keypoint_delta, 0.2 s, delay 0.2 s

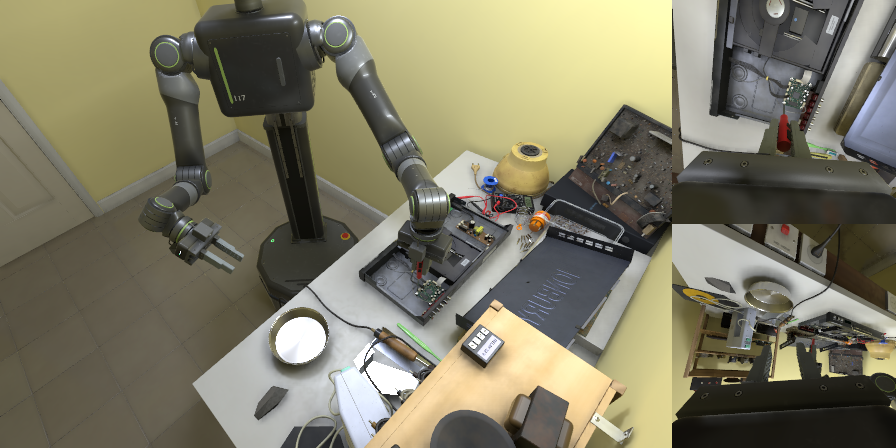R -303 655 528, 79 51 -33, 27 19 94, 35. L 145 712 526, 0 100 0, 82 0 -57, 16. Camera 846, -6 72 69, 100 9 0

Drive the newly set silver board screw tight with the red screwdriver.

R500500500500500500500500500 L502500500489499527509499473
